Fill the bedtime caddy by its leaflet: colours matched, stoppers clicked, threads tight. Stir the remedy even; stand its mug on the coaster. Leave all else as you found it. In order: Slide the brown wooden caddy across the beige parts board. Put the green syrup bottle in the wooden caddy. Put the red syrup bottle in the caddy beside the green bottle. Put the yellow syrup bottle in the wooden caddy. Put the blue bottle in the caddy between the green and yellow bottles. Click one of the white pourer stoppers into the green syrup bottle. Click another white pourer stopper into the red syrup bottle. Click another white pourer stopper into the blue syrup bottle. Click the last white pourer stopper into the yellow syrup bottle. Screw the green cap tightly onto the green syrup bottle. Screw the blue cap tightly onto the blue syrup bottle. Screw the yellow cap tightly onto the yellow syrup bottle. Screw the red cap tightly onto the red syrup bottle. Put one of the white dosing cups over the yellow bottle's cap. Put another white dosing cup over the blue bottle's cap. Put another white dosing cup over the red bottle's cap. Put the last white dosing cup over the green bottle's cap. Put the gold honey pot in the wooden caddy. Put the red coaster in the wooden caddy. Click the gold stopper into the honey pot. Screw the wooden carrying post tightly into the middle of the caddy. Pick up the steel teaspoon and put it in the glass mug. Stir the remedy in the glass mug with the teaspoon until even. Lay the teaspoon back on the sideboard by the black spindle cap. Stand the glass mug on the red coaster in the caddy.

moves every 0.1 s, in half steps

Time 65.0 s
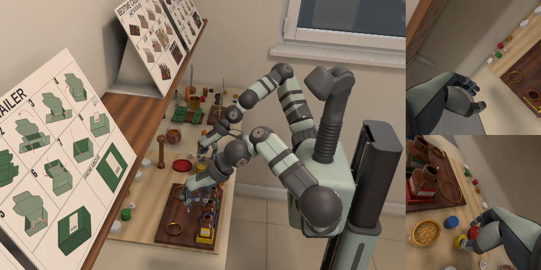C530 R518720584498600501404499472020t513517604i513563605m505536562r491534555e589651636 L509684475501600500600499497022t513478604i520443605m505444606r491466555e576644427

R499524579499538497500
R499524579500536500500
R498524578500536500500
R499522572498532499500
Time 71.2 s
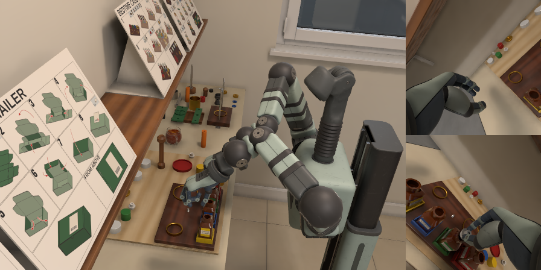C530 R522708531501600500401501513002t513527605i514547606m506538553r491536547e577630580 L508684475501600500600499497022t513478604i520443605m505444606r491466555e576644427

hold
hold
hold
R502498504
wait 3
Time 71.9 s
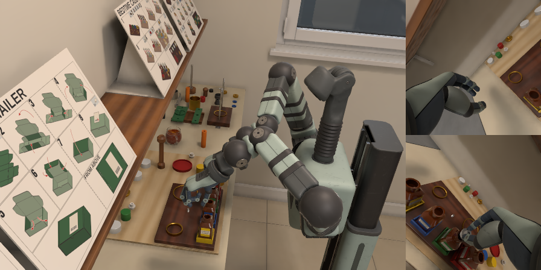C530 R522708531501600500401501513002t513527605i514547606m506538553r491536547e577630580 L508684475501600500600499497022t513478604i520443605m505444606r491466555e576644427

R506500501507500504500
R507504500513500510500
R508508498511500509500
R504512500
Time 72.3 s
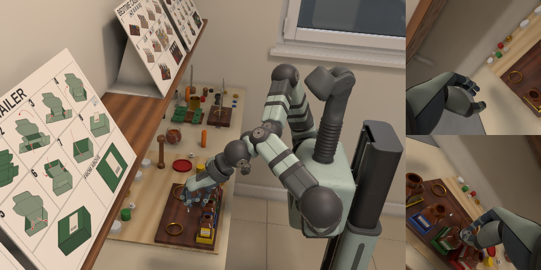C530 R523709531496600507401495513002t513527605i514547606m506538553r491536547e579629575 L509684475501600500600499497022t513478604i520443605m505444606r491466555e576644427

hold
hold
hold
hold
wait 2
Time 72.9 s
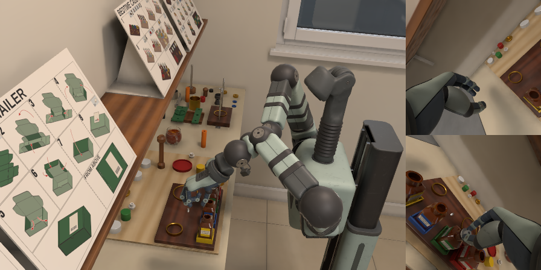C530 R523710531496600507401495513002t513527605i514547606m506538553r491536547e578629575 L508684475501600500600499497022t513478604i520443605m505444606r491466555e576644427

R502510501
R503518502
R503522502
R503528502t501514496i502487495
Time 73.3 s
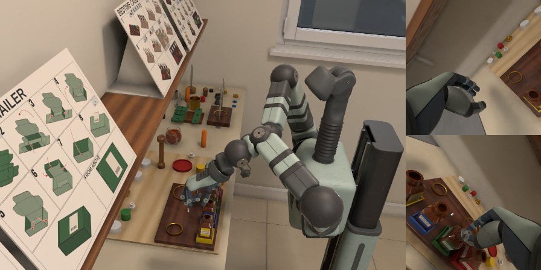C530 R523711531495600506401494513002t513527605i514547606m506538553r491536547e578630575 L509683475500600500600500497022t513478604i520443605m505444606r491466555e576644427

R502528504
R502526504
R502516504
R502504504
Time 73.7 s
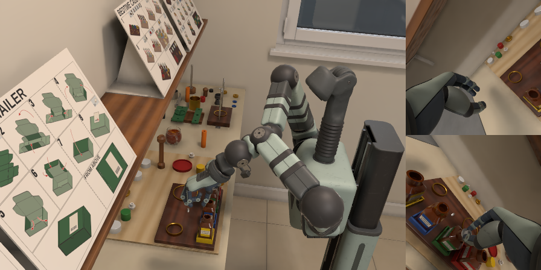C530 R523712531495600506401494513002t512527605i513548606m506538553r491536547e577630574 L509684475500600500600500497022t513478604i520443605m505444606r491466555e576644427

R502494504
R502486504
R503486502
hold
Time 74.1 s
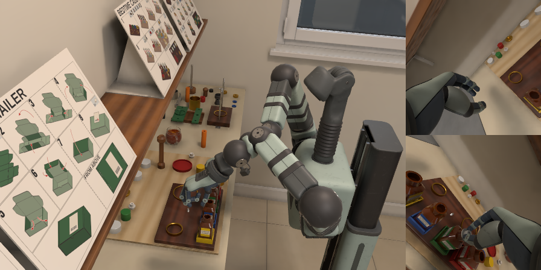C530 R522710531496600507401495513002t512528605i513548606m506538553r491536547e579629575 L508684475501600500600499497022t513478604i520443605m505444606r491466555e576644427

hold
hold
hold
R503504502t501507498i501493498
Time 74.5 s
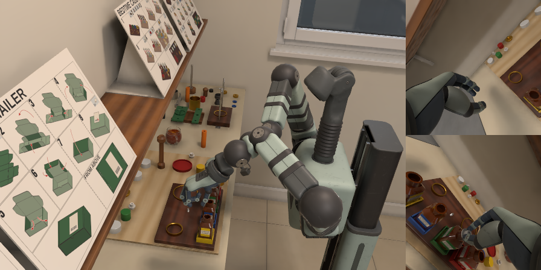C530 R522710531496600506401495513002t512528605i513548606m506538553r491536547e579629575 L508684475501600500600499497022t513478604i520443605m505444606r491466555e576644427

R503508502t501500500i500499500
R502506501t500499500i500501500
Rt500499500
R502498501t500499500i500501500
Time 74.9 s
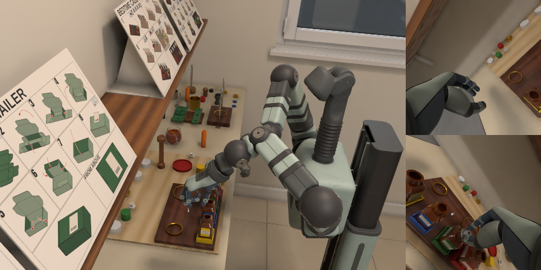C530 R523711531496600506401495513005t512526605i513549606m506538553r491536547e578629575 L508684475501600500600499497022t513478604i520443605m505444606r491466555e576644427

Rt500499500
Rt500495499i499505499
Rt500493500i499509499m500499504r500499504
Rt500495500m500499503r500498505
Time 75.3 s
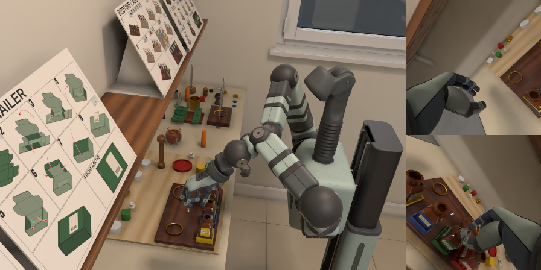C530 R523711531496600507401495513013t512521605i513556605m506537555r491535549e578629575 L508684475501600500600499497022t513478604i520443605m505444606r491466555e576644427

Rt500498500i500505500m500499506r500498506
R502496504t500501500i500501500r500499504
R505490510t500497500i500503500m500500504r500500503
R507482520t500496500i500504500m500501503e503498525
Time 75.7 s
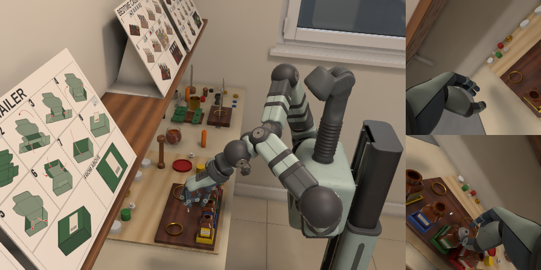C530 R523710532496600507401495513016t512519605i512560605m506536560r491534554e579629576 L508684475501600500600499497022t513478604i520443605m505444606r491466555e576644427

R506480536498500499500m500500502e492502549
R502482555r500500501e489504566
R494494576498500499500m500500501e495506579
R486504594498500499500e499512588
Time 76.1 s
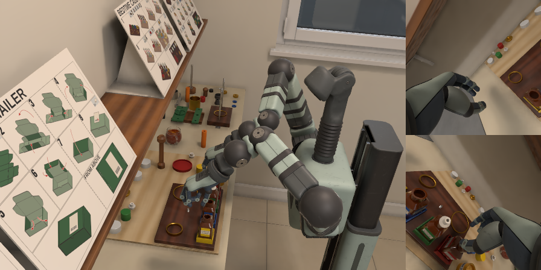C530 R522707546497600505401496512020t512516605i513562605m506536562r491534555e578630589 L508684475501600500600499497022t513478604i520443605m505444606r491466555e576644427

R482514601497500498500
R478522606
R475526604498500499500
R474530601498500499500
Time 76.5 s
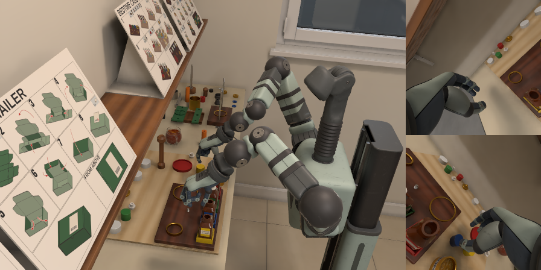C530 R517712568498600503401498512020t512516605i513562605m506536562r491534556e578635609 L508684475501600500600499497022t513478604i520443605m505444606r491466555e576644427

R474532601498500499500
R474532601498500499500
R473532603498500499500e514556578
R475532599498500499500e515560572
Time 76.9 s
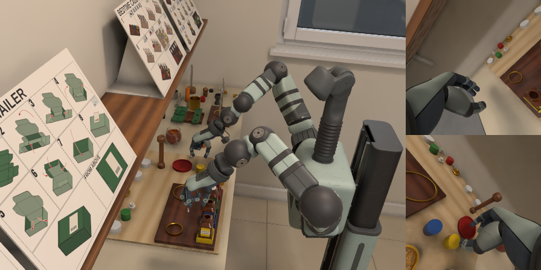C530 R511720589500600501401500512020t512516605i513562605m506536562r491534556e581646627 L508684475501600500600499497022t513478604i520443605m505444606r491466555e576644427

R475532599
R476532598498500499500
R477528584
R482522569
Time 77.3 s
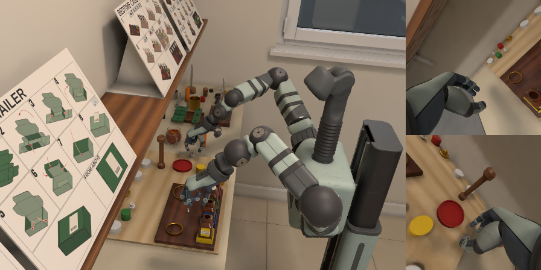C530 R506727609501600500401501512020t512516605i513562605m506536562r491534556e586657639 L509683476501600500600499497022t513478604i520443605m505444606r491466555e576644427

R488514547
R494508526500500500500
R500504512
R501500503
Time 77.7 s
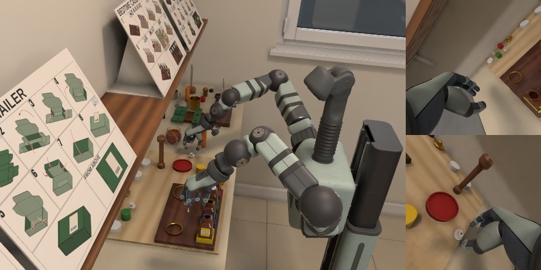C530 R504729615501600500401501512020t512516605i513562605m506536562r491534556e587660642 L508684475501600500600499497022t513478604i520443605m505444606r491466555e576644427

hold
hold
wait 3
R502498497
hold
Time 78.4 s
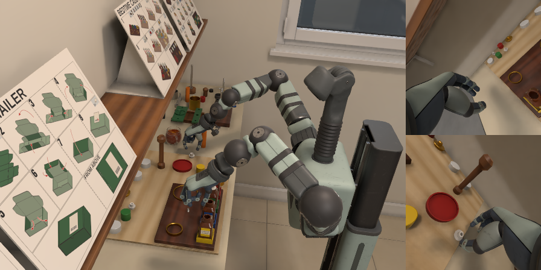C530 R504729614501600500401501512020t512516605i513562605m506536562r491534556e587660642 L508684475501600500600499497022t513478604i520443605m505444606r491466555e576644427

hold
hold
R501506498
R502514497t500502500i500499500
R502522497t500505500i500495500
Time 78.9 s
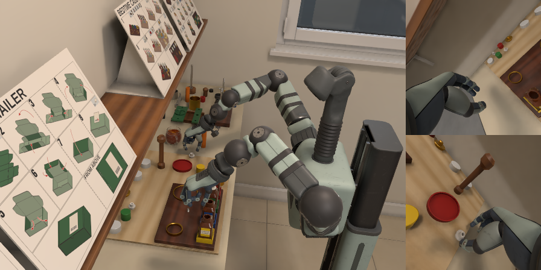C530 R504730614501600500401501512020t512517605i513562605m506536562r491534556e586660642 L509684475501600500600499497022t513478604i520443605m505444606r491466555e576644427

R501526498t500505500
R503522499t500505500i500495500
R503514499t500505500i500495500
R502506501t500504500i500495500
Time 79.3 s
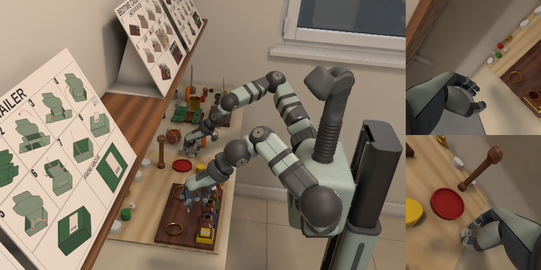C530 R504735613501600500401501512011t512523605i513556605m506536562r491534556e585662642 L508684476501600500600499497022t513478604i520443605m505444606r491466555e576644427

Rt500504500i500495500
Rt500504500i500495500
Rt500505500i500495500
Rt500505500i501494500
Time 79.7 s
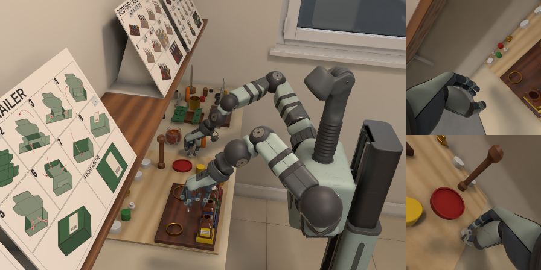C530 R504735614501600500401501512004t512527605i513551606m506536562r491534556e585662642 L509684475501600500600499497022t513478604i520443605m505444606r491466555e576644427

R503500499t500501500i501494500
Rt501505498i501495498
Rt501510497i501491496m500500498r500500498
Rt502515495i502488495m500500497
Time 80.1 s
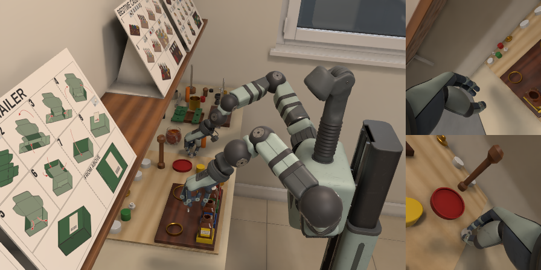C530 R504735614501600500401501512002t513528605i513549606m506537562r491534555e585662642 L508684475501600500600499497022t513478604i520443605m505444606r491466555e576644427

Ri502487495r500500497
R501498498t501514495m500500497
R502490492i502486495r500500498
R508480484m500500497r500500498
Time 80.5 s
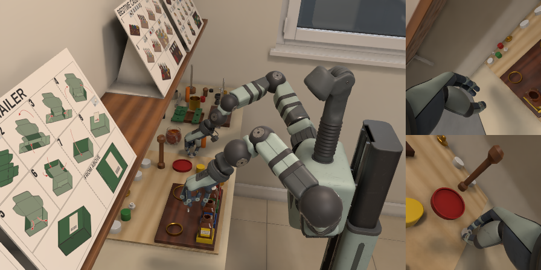C530 R504735613501600500401501512002t513529604i513550606m506537558r492534552e585662642 L508684476501600500600499497022t513478604i520443605m505444606r491466555e576644427

R511470469
R515466455m500500497r500500498
R522458436501500498500e489466472
R527454423m500500498r500501498
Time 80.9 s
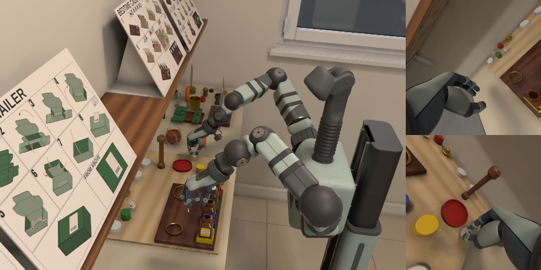C530 R508727604501600500401501512002t513529604i513550606m506537555r492534550e584656638 L509684476501600500600499497022t513478604i520443605m505444606r491466555e576644427

R528452414
R530452411m500501498r500501498
R531452409498500499500
R532454412
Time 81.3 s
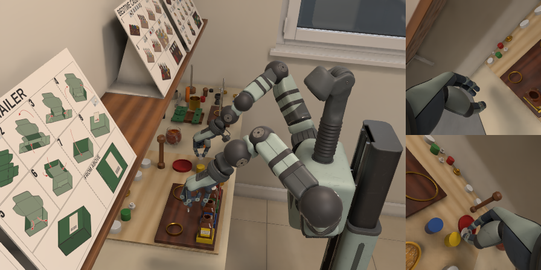C530 R514717585501600500401501512002t513529604i513550606m506538553r491535548e582645626 L509684475501600500600499497022t513478604i520443605m505444606r491466555e576644427

R533454410
R531456409r500501499e493458433
R532466407
R531478409
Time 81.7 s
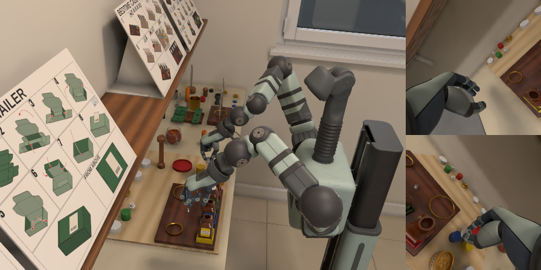C530 R520708565501600500401501513002t513529604i513550606m506538553r491536547e581635612 L509684475501600500600499497022t513478604i520443605m505444606r491466555e576644427

R527490420
R522500436
R517506456
R511506474
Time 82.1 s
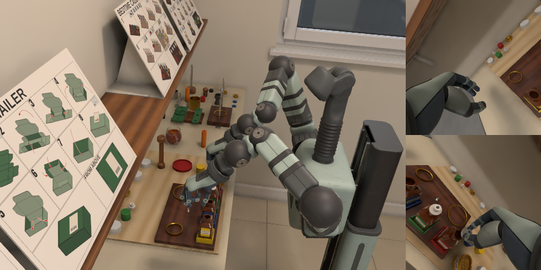C530 R525708550501600500401501513002t513529604i513550606m506538553r491536547e580631599 L508684475501600500600499497022t513478604i520443605m505444606r491466555e576644427

hold
R503500499
hold
hold
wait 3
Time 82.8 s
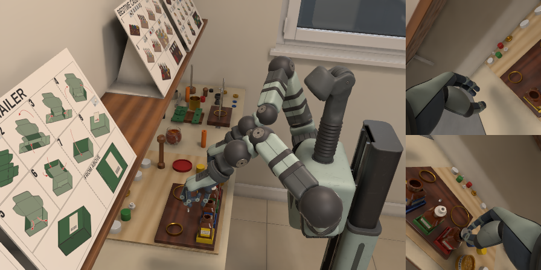C530 R525708549502600500401502512002t513529604i513550606m506538553r491536547e580631598 L508684475501600500600499497022t513478604i520443605m505444606r491466555e576644427

hold
hold
R502498504
hold
hold
R502500501
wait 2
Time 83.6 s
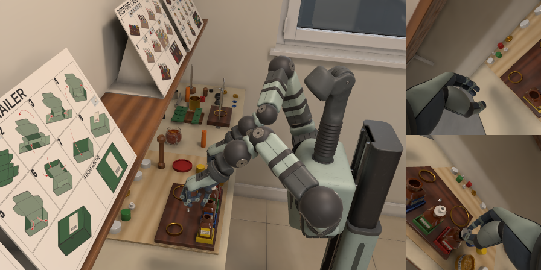C530 R525708549502600500401502512002t513529604i513550606m506538553r491536547e580631598 L508684475501600500600499497022t513478604i520443605m505444606r491466555e576644427

R504502500502502504500
R506506501507502509500
R504510500505500508500
R503512499
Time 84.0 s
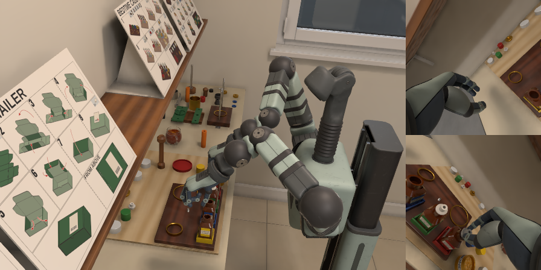C530 R525710549498600503401497513002t513529604i513550606m506538553r491536547e580630596 L509684475501600500600499497022t513478604i520443605m505444606r491466555e576644427

hold
R502502504
hold
hold
hold
